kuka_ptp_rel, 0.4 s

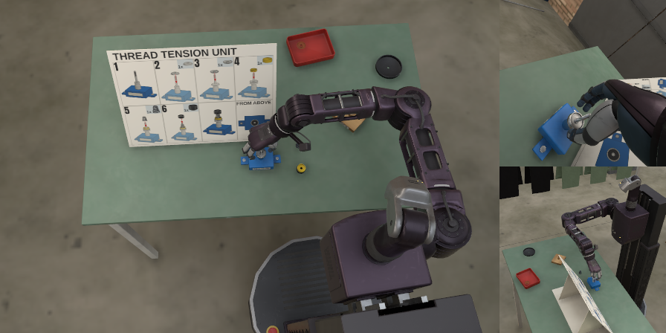R joints 84 9 -87 99 89 -56 -9, 386 172 72, 1 -1 -100, -12 99 -1, 38, tips 12 14 104, 20 64 105, 5 64 105, -8 34 55, -18 33 49. Torso joints 615. Base. Camera -66 281 1278, 33 -6 -94, -15 -99 0

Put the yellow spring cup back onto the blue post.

PTP_REL {A1 4.29, A2 5.78, A3 4.43, A4 8.15, A5 4.03, A6 -4.04, A7 3.37}
GRIP(31.9)
SET_thumb({thumb_x -0.2, thumb_y 4.2, thumb_z -0.1})
SET_index({index_x 0.0, index_y -3.3, index_z 0.1})
SET_middle({middle_x 0.0, middle_y -2.8, middle_z -0.8})
